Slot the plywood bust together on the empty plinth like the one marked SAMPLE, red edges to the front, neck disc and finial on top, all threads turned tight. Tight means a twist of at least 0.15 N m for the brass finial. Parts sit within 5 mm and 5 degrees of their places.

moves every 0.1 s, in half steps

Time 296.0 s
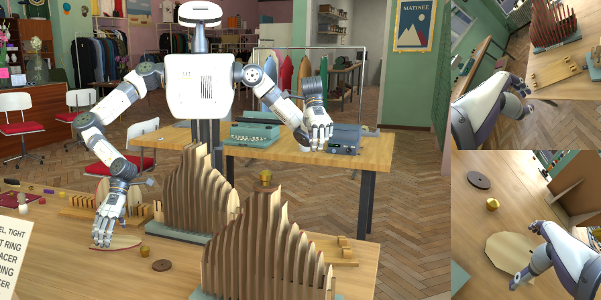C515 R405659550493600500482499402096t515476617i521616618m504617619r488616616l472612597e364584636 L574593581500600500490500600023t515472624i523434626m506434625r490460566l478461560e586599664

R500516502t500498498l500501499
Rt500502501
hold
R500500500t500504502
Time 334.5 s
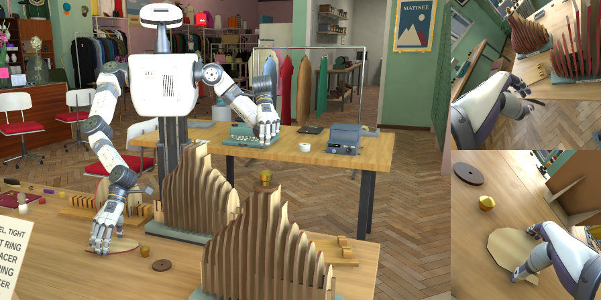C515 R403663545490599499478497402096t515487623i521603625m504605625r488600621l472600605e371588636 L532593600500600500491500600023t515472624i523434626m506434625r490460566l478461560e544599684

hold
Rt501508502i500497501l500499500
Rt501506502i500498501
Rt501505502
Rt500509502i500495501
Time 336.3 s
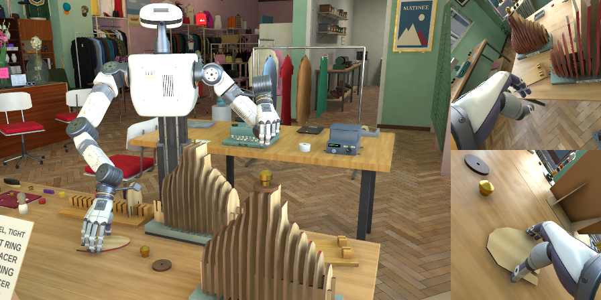C515 R394663550490599497497497400096t515488623i521603625m504605625r488600621l472599605e355590640 L532593600500600500491500600023t515472624i523434626m506434625r490460566l478461560e544599684

R453504524500474500500t499506502i500497501
R455504524500474500500t499504502i500498501m500498501
R455504524500474500500t500503502
R455502524500474500500i500497501
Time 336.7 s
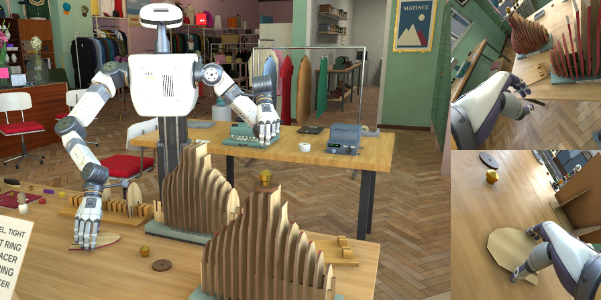C515 R385663554490599495515497401096t515487623i521603625m504605625r488600621l472599605e342590645 L532593600500600500491500600023t515472624i523434626m506434625r490460566l478461560e544600684

R453504524500474500500t500508502i500496501m500497500
R455504524500474500500
R455502524500474500500
R453502522500474500500t499506502i500497501m500498501
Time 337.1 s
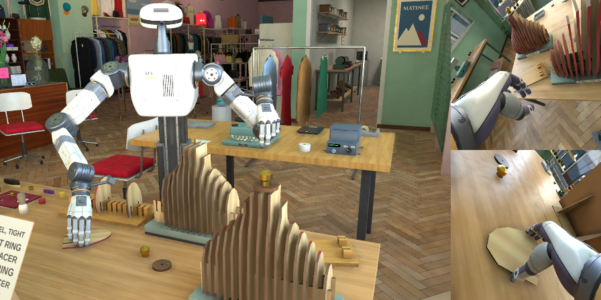C515 R376663559491599493533497406096t515488623i521603625m504605625r488600621l472599605e331587649 L532593600500600500491500600023t515472624i523434626m506434625r490460566l478461560e544599684

R453504522500474498500t499504502i500498501
R455504522502474498500t499503501m500499500
R455504524502474500500t500506502i500494502m500496500
R453502524500474500500i500496501m500497500
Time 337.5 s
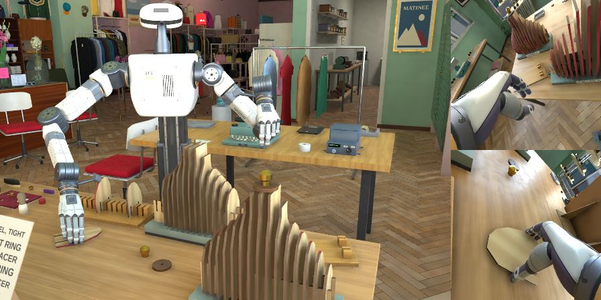C515 R367663563493599492549497413096t515488623i521603625m504605625r488600621l472599605e323582652 L532593600500600500491500600023t515472624i523434626m506434625r490460566l478461560e544599684

R453502524500474500500t500508502i500495501
R453504522500474500500
R455504522502476500500
R453504524502476500500i500497501
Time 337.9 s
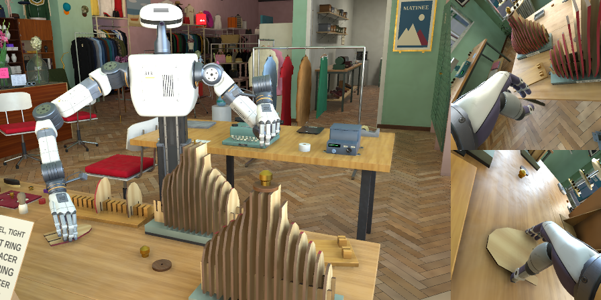C515 R359663567494599491563497423096t515488623i521602625m504604625r488600621l472599605e317577655 L532593600500600500491500600023t515472624i523434626m506434625r490460566l478461560e544599684

R453504524502474500500
R453506524502474500500t500506502i500498501
R453506524502474500500t500504501
R451506524502474500500t500503501i500498500m500499500
